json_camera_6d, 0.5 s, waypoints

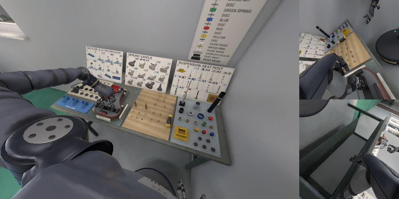R 233 501 553, 52 -41 75, -86 -21 47, 96, tips 15 -12 123, 21 106 124, 4 106 125, -13 107 122, -28 104 102. L -268 17 666, -1 66 75, -97 -17 15, 7, tips 18 -31 107, 18 -63 108, 6 -44 73, -10 -40 65, -22 -40 57. Head 32 49. Camera 1448, 0 -66 -75
{"right": {"position": [0.233, 0.501, 0.553], "rotation": [0.034, 0.889, 0.456, -0.855, -0.210, 0.474], "gripper": 0.096, "thumb": [0.015, -0.012, 0.123], "index": [0.021, 0.106, 0.124], "middle": [0.004, 0.106, 0.125], "ring": [-0.013, 0.107, 0.122], "little": [-0.028, 0.104, 0.102]}, "left": {"position": [-0.268, 0.017, 0.666], "rotation": [-0.228, 0.733, -0.642, -0.974, -0.175, 0.146], "gripper": 0.007, "thumb": [0.018, -0.031, 0.107], "index": [0.018, -0.063, 0.108], "middle": [0.006, -0.044, 0.073], "ring": [-0.010, -0.040, 0.065], "little": [-0.022, -0.040, 0.057]}, "head": [0.551, 0.849]}

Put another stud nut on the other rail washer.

{"right": {"position": [0.233, 0.501, 0.553], "rotation": [0.034, 0.889, 0.456, -0.855, -0.210, 0.473], "gripper": 0.096, "thumb": [0.015, -0.012, 0.123], "index": [0.021, 0.106, 0.124], "middle": [0.004, 0.106, 0.125], "ring": [-0.013, 0.107, 0.122], "little": [-0.028, 0.104, 0.102]}, "left": {"position": [-0.193, 0.083, 0.683], "rotation": [0.245, 0.727, -0.641, -0.969, 0.182, -0.165], "gripper": 0.008, "thumb": [0.018, -0.031, 0.107], "index": [0.017, -0.063, 0.108], "middle": [0.007, -0.043, 0.073], "ring": [-0.010, -0.040, 0.066], "little": [-0.021, -0.040, 0.059]}, "head": [0.551, 0.850]}
